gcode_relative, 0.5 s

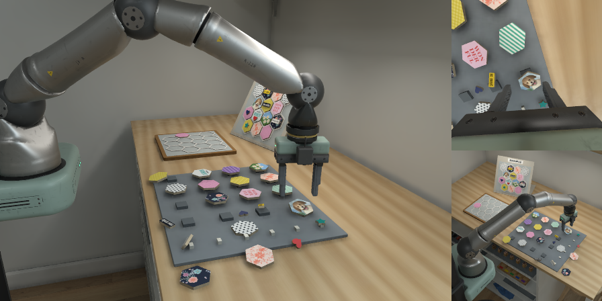R 637 -266 882, 0 0 -100, 96 -28 0, 62. Camera 264 -941 1230, 27 91 -32, 96 -29 0

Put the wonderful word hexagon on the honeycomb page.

G91 G1 X-66.6 Y78.7 Z3.8 A-0.3 B0.2 C-13.1 S62.2
